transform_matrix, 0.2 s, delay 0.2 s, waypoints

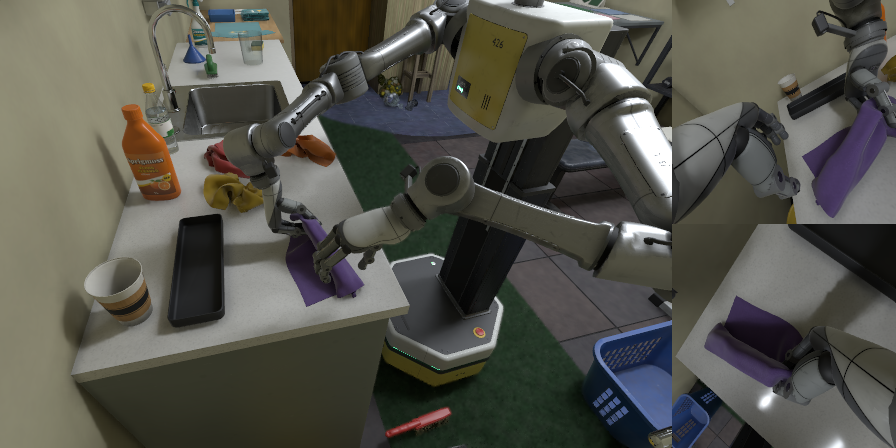R 596 171 968, -85 14 -50, 52 19 -83, 0, tips 17 40 134, 26 53 135, 6 52 136, -11 51 132. L 580 347 1027, 21 -11 -97, -98 -5 -21, 63, tips 12 -11 134, 25 -91 135, 6 -90 135, -11 -91 132. Base. Camera 727 755 1505, -23 -72 -66, -96 28 3
right matrix: 0.020 0.523 -0.852 0.596 0.971 0.194 0.142 0.171 0.239 -0.830 -0.504 0.968; gripper: 0.000; thumb: 0.017 0.040 0.134; index: 0.026 0.053 0.135; middle: 0.006 0.052 0.136; ring: -0.011 0.051 0.132
left matrix: 0.025 -0.977 0.212 0.580 -0.993 -0.049 -0.112 0.347 0.120 -0.208 -0.971 1.027; gripper: 0.063; thumb: 0.012 -0.011 0.134; index: 0.025 -0.091 0.135; middle: 0.006 -0.090 0.135; ring: -0.011 -0.091 0.132
base: 0.000 0.000 0.000

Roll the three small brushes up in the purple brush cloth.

right matrix: 0.026 0.528 -0.849 0.597 0.970 0.194 0.150 0.171 0.243 -0.827 -0.507 0.967; thumb: 0.018 0.053 0.130; index: 0.024 0.046 0.132; middle: 0.006 0.048 0.134; ring: -0.011 0.052 0.132
left matrix: 0.174 -0.902 0.394 0.565 -0.955 -0.251 -0.155 0.315 0.239 -0.350 -0.906 1.022; thumb: 0.012 -0.012 0.134
base: 0.000 0.001 -0.001
